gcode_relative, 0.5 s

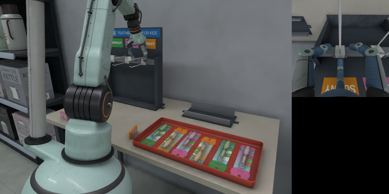R 513 181 309, 32 0 -95, 47 87 16, 50, tips 0 -35 146, 29 17 147, -27 15 148. Base. Camera -430 -480 493, 78 53 -34, 55 -83 -3

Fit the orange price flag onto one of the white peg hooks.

G91 G1 X-0.7 Y0.3 Z41.7 A0.0 B0.0 C0.0 S56.5
M100 (middle) 1.1 -0.5 -2.0
